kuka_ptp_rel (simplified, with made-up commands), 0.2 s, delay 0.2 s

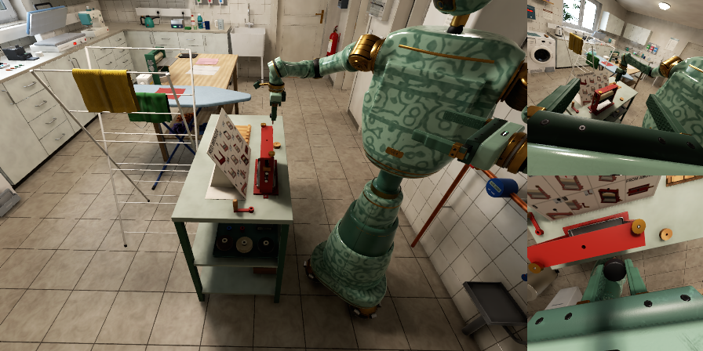R joints -45 52 52 123 112 -128 -85, 201 -527 313, 1 -4 -100, -74 -67 2, 32. L joints 58 40 -38 92 -66 87 -79, 438 102 593, -21 -98 -7, -98 20 9, 110. Torso joints 540. Base. Camera 1022 149 834, -58 -51 -64, -68 74 2

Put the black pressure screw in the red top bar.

R: PTP_REL {A1 6.07, A2 3.29, A3 -7.31, A4 -3.01, A5 -0.05, A6 1.39, A7 -14.18}
R: GRIP(0.0)
L: PTP_REL {A1 0.03, A2 -0.04, A3 -0.03, A4 -0.05, A5 -0.02, A6 0.00, A7 0.00}
